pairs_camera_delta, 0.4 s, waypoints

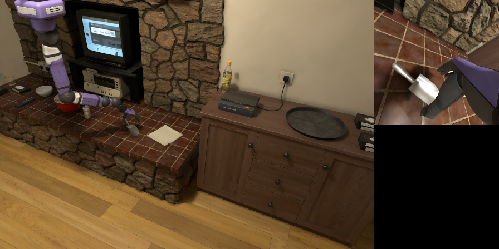R -445 -28 2044, -7 84 53, 81 -27 52, 93, tips 15 -10 122, 21 103 119, 4 105 123, -13 105 119, -28 102 98. Base. Camera 1241, 3 -83 -56

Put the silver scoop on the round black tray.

position x=-12 y=-24 z=+17 rotation rx=+1.9 ry=+3.2 rz=-0.2 thumb thumb_x=+0 thumb_y=+0 thumb_z=+0
